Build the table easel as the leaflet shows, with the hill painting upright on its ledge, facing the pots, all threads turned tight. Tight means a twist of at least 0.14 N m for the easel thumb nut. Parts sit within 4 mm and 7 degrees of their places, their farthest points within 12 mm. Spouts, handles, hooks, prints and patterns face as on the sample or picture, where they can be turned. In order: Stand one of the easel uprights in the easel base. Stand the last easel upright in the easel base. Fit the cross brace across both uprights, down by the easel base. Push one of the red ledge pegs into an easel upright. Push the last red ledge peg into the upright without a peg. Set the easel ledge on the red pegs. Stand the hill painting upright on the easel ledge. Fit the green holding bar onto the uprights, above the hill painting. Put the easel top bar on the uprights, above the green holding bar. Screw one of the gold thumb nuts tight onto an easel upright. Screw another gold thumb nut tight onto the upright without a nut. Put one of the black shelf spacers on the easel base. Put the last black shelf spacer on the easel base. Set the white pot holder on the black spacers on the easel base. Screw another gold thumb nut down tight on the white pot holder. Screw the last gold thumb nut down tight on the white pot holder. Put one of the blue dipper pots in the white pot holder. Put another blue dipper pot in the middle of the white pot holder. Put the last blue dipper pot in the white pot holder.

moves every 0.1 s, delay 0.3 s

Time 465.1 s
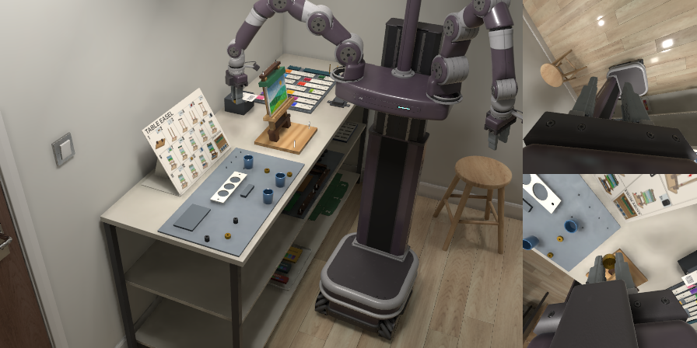C534 R479766777500600500441500581019e522654769 L704745658520596518419526447040e681630683

R501479500e499480500 L501480500e500480500
R501478500e500479500 L501479500e500479500
R501478500e500480500 L501479500e500479500
R501481500e499482500 L501481500e500481499
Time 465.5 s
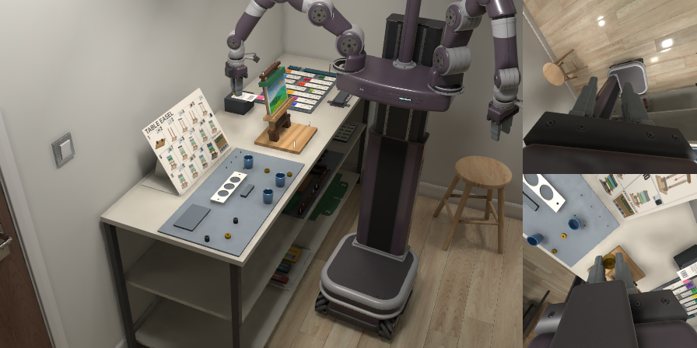C534 R479757777500600500441500581019e522645769 L704736658520596518419526447040e681622683

R501484500e498484500 L501485500e501483497
R501489500e497488500 L501490500e501487496
R500493500 L501494500e501493498
hold
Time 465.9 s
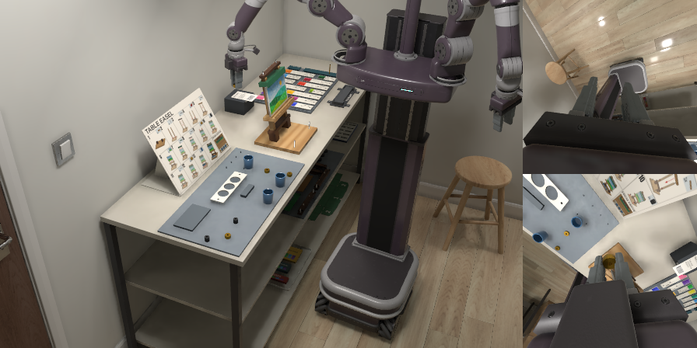C534 R479749777500600500441501581019e522637769 L704728658520596518419526448040e681613682

hold
R509496507500496499500
R517494516499491498500
R525492526497487497500
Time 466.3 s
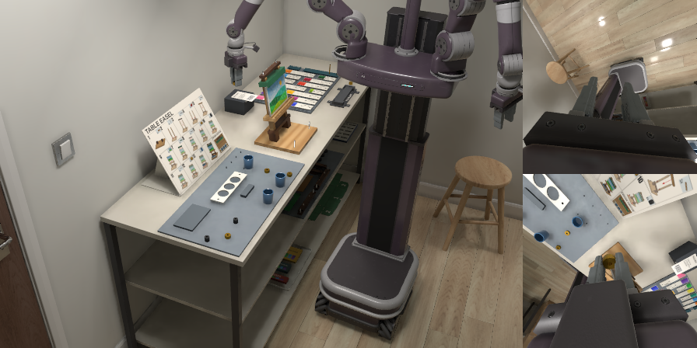C534 R479748777500600500441500581019e522636770 L704727658520596518419526447040e682612682

R530490532496484495500
R533490535496482495500
R534490536497481495500
R533490535497482495500
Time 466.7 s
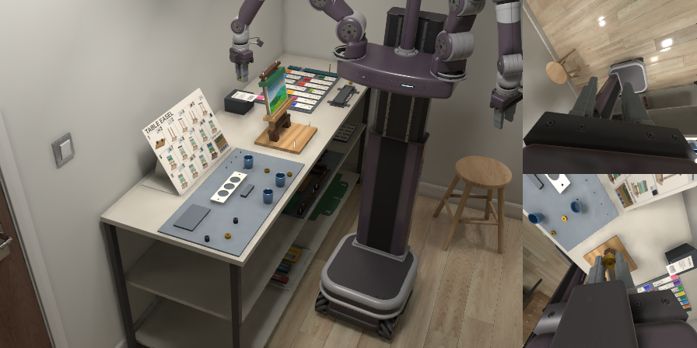C534 R488745787505600496428506569019e526632777 L704727658520596518419526447040e681611682

R530490531497484495500
R524492524498487496500
R517495517499491497500
R509497509
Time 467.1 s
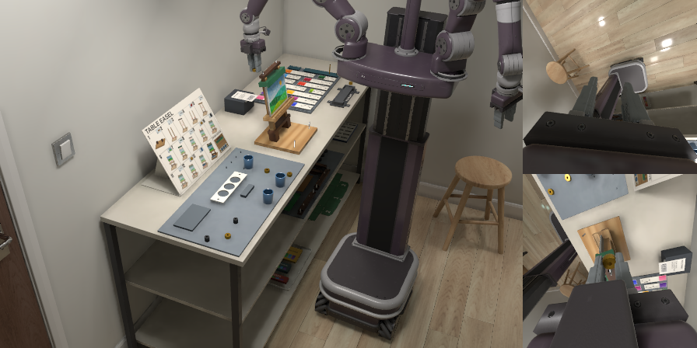C534 R500742800512599493414514550019e531630784 L704727658520596518419526447040e682611682

hold
hold
hold
R501499499500499500500
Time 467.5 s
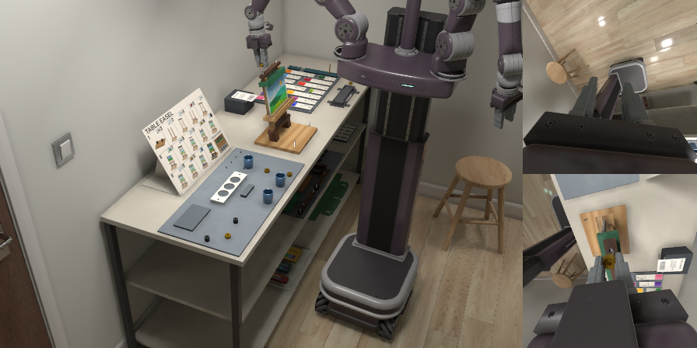C534 R506740806516598493410518540019e534629789 L704727658520596518419526447040e682611682

R501500498
R498505494
R496510490
R497512490
